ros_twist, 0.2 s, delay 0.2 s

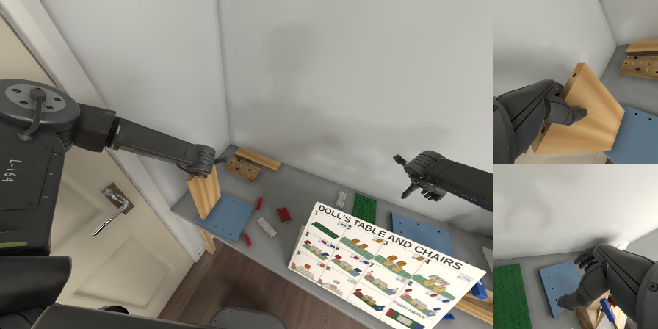R 549 -531 1004, -1 -6 -100, 26 -96 5, 64, tips 13 1 104, 17 78 105, 3 77 105, -11 78 102, -23 79 90. L 532 223 1015, 0 -1 -100, -76 -65 1, 11, tips 21 -36 104, 18 -65 108, 3 -56 108, -11 -50 102, -23 -70 92. Base. Camera 134 9 1532, 68 8 -73, 12 -99 0

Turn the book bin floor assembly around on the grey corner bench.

right_twist: {linear: {x: -0.096, y: -0.001, z: 0.000}, angular: {x: 0.00, y: 0.00, z: 0.00}}
right_gripper: {position: 0.064}
right_thumb: {thumb_x: 0.000, thumb_y: 0.000, thumb_z: 0.000}
right_index: {index_x: 0.000, index_y: 0.000, index_z: 0.000}
right_middle: {middle_x: 0.000, middle_y: 0.000, middle_z: 0.000}
right_ring: {ring_x: 0.000, ring_y: 0.000, ring_z: 0.000}
right_little: {little_x: 0.000, little_y: 0.000, little_z: 0.000}
left_twist: {linear: {x: -0.004, y: 0.002, z: 0.092}, angular: {x: 0.00, y: 0.00, z: 0.00}}
left_gripper: {position: 0.019}
left_thumb: {thumb_x: -0.004, thumb_y: 0.022, thumb_z: 0.001}
left_index: {index_x: 0.000, index_y: -0.016, index_z: -0.002}
left_middle: {middle_x: 0.000, middle_y: -0.016, middle_z: -0.002}
left_ring: {ring_x: 0.000, ring_y: -0.018, ring_z: 0.001}
left_little: {little_x: -0.001, little_y: -0.012, little_z: 0.000}
cmd_vel: {linear: {x: 0.000, y: 0.000}, angular: {z: 0.00}}
